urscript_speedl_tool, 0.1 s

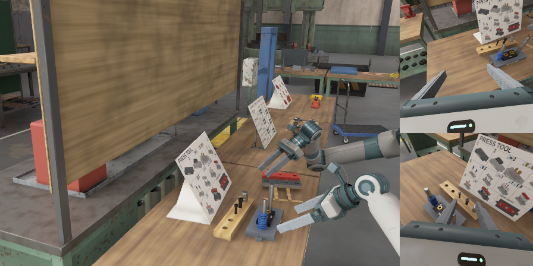R 285 603 1436, -74 65 -18, -24 0 97, 58. L 286 564 981, -64 62 44, 56 0 83, 128. Base. Camera 798, 1 29 96, 100 -2 0

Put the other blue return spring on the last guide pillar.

speedl(in_tool([-0.001, 0.256, 0.009, -0.26, 0.02, 0.20]), a=5) # right
rq_move(140) # right
speedl(in_tool([0.000, 0.000, 0.000, 0.00, 0.00, 0.00]), a=5) # left
rq_move(0) # left
set_base([0.000, 0.000, 0.00])
